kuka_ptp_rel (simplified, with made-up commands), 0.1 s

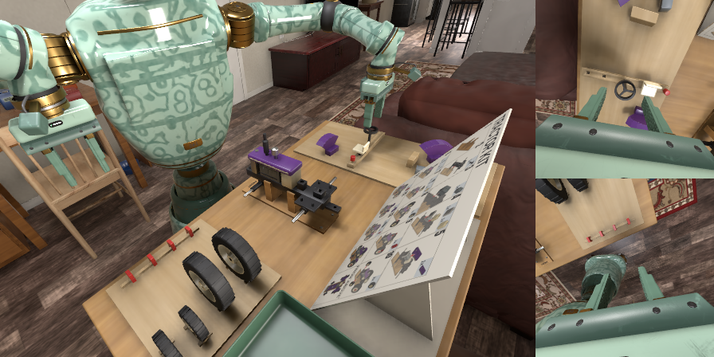R joints 117 60 -97 128 -114 111 22, 386 -241 232, 1 1 -100, 17 -99 0, 47. L joints 78 84 -76 103 117 -101 -111, 417 487 119, 1 0 -100, 33 -94 0, 62. Torso joints 295. Base. Camera 917 -126 498, -71 34 -61, 50 86 -9

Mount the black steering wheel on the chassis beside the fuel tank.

L: PTP_REL {A1 -0.95, A2 -0.51, A3 -0.37, A4 -0.68, A5 -0.91, A6 1.38, A7 -0.50}
L: GRIP(59.3)
